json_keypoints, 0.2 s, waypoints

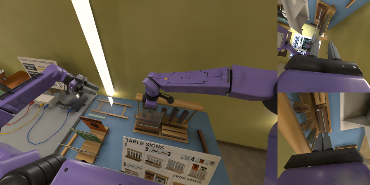R 426 9 1011, 0 -3 -100, -100 0 0, 7. L 452 347 1077, 9 -85 -53, 98 17 -11, 30. Base. Camera 128 17 1474, 67 14 -73, 20 -98 0
{"right": {"points": [426.2, 12.7, 1131.1, 439.6, 9.0, 1011.1, 412.2, 8.9, 1011.2]}, "left": {"points": [442.2, 448.8, 1139.9, 477.2, 351.6, 1073.8, 427.8, 343.2, 1079.4]}, "base": [0.0, 0.0, 0.000]}

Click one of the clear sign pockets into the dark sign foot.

{"right": {"points": [424.9, 12.4, 1132.0, 450.3, 9.1, 1012.1, 399.9, 8.9, 1012.0]}, "left": {"points": [442.6, 448.8, 1139.3, 477.1, 351.6, 1073.0, 427.8, 343.0, 1079.1]}, "base": [-0.1, 0.0, -0.001]}
